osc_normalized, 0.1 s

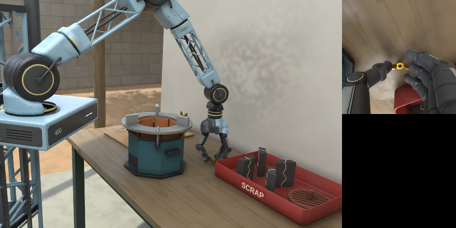R 600 443 37, 3 0 -100, 97 25 3, 33, tips 0 -26 175, 30 21 177, 0 30 179, -30 22 176. Base. Camera 679 -915 576, -19 95 -26, 98 21 5

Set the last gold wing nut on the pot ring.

[-0.006, -0.010, 0.137, 0.000, 0.000, -0.014, 0.76, 0.000, 0.000, 0.000, 0.000, 0.000, 0.000, 0.000, 0.000, 0.000, 0.000, 0.000, 0.000, 0.000, 0.000, 0.000]
